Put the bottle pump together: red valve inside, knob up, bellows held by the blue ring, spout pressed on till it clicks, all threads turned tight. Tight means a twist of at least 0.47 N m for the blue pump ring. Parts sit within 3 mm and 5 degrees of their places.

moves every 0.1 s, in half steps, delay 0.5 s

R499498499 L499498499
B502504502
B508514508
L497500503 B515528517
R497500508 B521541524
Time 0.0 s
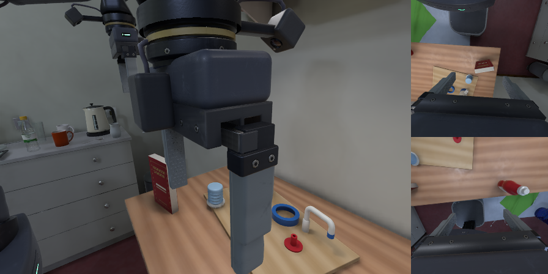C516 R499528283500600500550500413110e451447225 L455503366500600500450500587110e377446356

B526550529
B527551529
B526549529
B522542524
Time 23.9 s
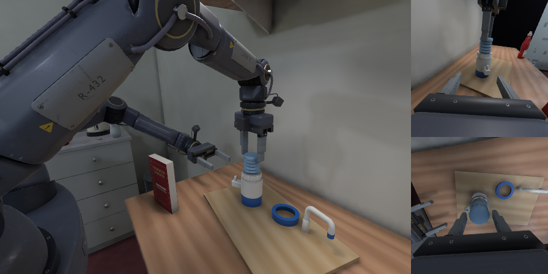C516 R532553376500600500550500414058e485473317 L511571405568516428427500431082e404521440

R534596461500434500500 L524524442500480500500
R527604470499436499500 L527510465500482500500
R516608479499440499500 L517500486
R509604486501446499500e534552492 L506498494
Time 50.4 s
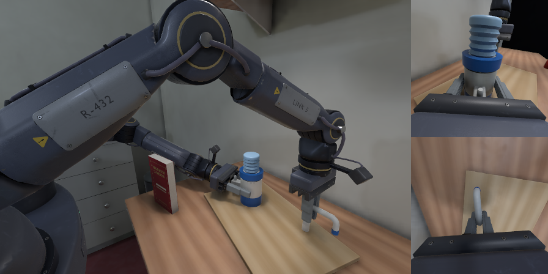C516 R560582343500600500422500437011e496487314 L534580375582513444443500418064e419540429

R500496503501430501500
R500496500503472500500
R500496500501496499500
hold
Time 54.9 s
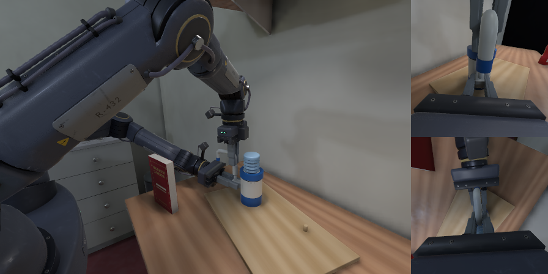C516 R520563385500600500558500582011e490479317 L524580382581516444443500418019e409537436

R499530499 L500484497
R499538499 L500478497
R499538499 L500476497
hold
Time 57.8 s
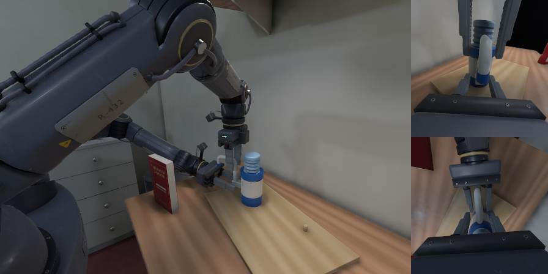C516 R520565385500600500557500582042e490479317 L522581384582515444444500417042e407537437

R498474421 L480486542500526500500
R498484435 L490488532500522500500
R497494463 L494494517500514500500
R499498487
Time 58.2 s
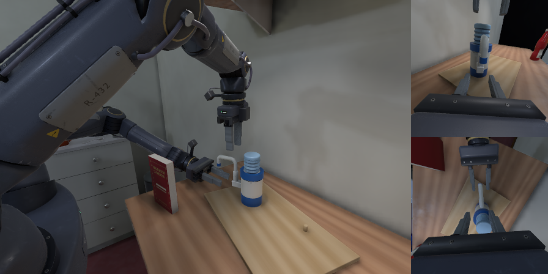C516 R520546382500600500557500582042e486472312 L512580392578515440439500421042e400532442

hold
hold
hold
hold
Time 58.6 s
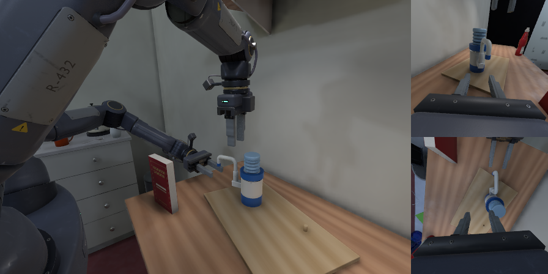C516 R519539367500600500557500582042e483465299 L507578401566515426426500433042e403526441

hold
hold
hold
hold
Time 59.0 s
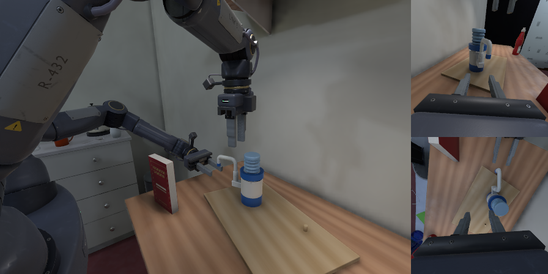C516 R519539365500600500557500582042e482464298 L507578402564515425424500435042e403526440

hold
hold
hold
hold
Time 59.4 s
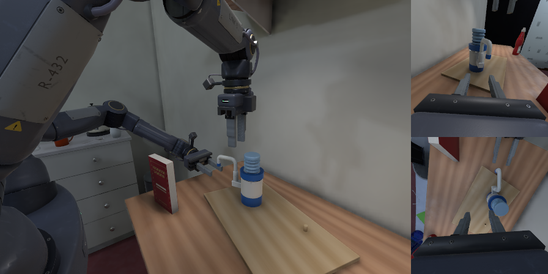C516 R519539365500600500557500582042e482464298 L507578402564515425424500435042e403526440

hold
hold
hold
hold
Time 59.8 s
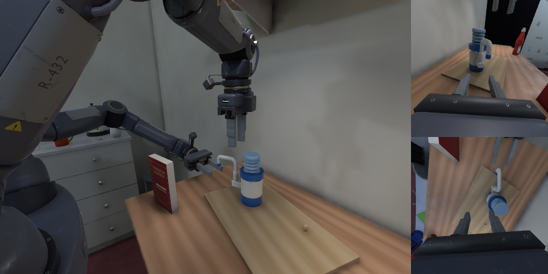C516 R519539365500600500557500582042e482464298 L507578402564515425424500435042e403526440

done
